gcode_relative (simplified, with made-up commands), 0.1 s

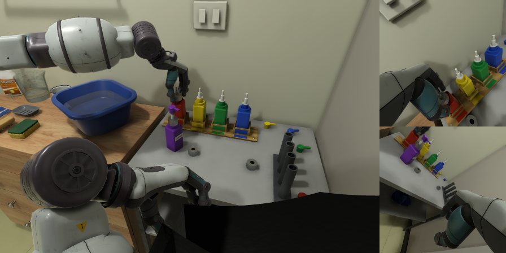R 377 -18 911, 0 -39 -92, 95 -29 12, 50, tips 22 23 154, 30 93 155, 6 93 154. L 822 239 937, -1 -2 -100, -100 10 1, 42, tips 21 -27 153, 30 -89 154, 6 -89 154. Base. Camera 163 -145 1306, 74 37 -57, 44 -90 -2

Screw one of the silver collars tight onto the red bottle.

T1 G91 G1 X0.0 Y0.0 Z0.0 A0.0 B0.0 C0.0 S49.9
T2 G91 G1 X0.1 Y0.8 Z0.6 A-0.1 B0.1 C8.1 S41.6
